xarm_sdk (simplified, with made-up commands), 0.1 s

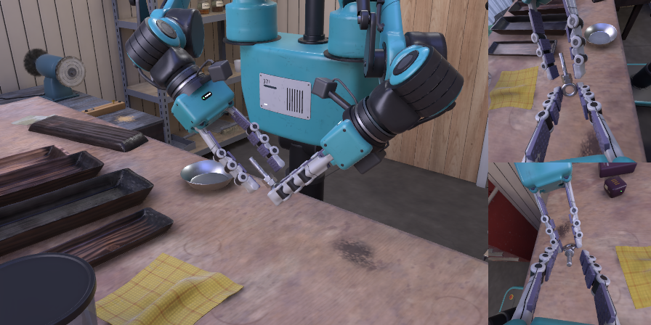R 609 364 120, -18 69 -70, 94 -9 -33, 44. L 597 407 100, 19 -68 -71, -97 -26 0, 30. Camera 1123 827 443, -66 -63 -41, -68 73 -3
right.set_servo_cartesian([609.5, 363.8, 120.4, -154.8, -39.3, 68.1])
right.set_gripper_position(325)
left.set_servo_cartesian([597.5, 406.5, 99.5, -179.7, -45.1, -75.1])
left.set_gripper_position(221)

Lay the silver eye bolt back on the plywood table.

right.set_servo_cartesian([611.9, 355.6, 128.3, -154.8, -39.3, 68.2])
left.set_servo_cartesian([597.6, 406.6, 99.6, -179.7, -45.1, -75.1])
left.set_gripper_position(150)
